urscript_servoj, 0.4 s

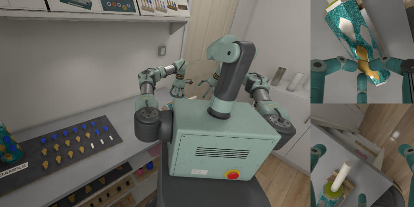R joints 96 25 -100 47 -97 80 -42, 727 -213 134, 29 24 -93, -72 -59 -37, 138, tips 0 -77 147, 67 39 147, -67 39 147. L joints 91 10 -82 66 -134 122 -126, 587 41 140, -1 0 -100, -76 -65 1, 20, tips 0 21 132, 15 -8 132, -14 -9 133. Torso joints 324. Base. Camera -335 196 659, 84 0 -54, 3 -100 5
servoj([1.6799, 0.4330, -1.7460, 0.8227, -1.6867, 1.3899, -0.7285]) # right
rq_move(7) # right
set_thumb([0.000, -0.077, 0.147]) # right
set_index([0.067, 0.039, 0.147]) # right
set_middle([-0.067, 0.039, 0.147]) # right
servoj([1.5934, 0.1788, -1.4261, 1.1573, -2.3439, 2.1349, -2.1943]) # left
rq_move(219) # left
set_thumb([0.000, 0.021, 0.132]) # left
set_index([0.015, -0.008, 0.132]) # left
set_middle([-0.014, -0.009, 0.133]) # left
set_torso([0.324])
set_base([0.000, 0.000, 0.0000])

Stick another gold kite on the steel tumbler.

servoj([1.6804, 0.4329, -1.7462, 0.8241, -1.6870, 1.3901, -0.7275]) # right
rq_move(8) # right
set_thumb([0.000, -0.077, 0.146]) # right
set_index([0.066, 0.039, 0.146]) # right
set_middle([-0.066, 0.038, 0.146]) # right
servoj([1.6041, -0.1078, -1.4868, 0.6222, -2.2903, 2.0152, -2.5431]) # left
rq_move(246) # left
set_thumb([0.000, 0.014, 0.129]) # left
set_index([0.012, -0.003, 0.129]) # left
set_middle([-0.012, -0.004, 0.131]) # left
set_base([0.000, 0.000, -0.0002])
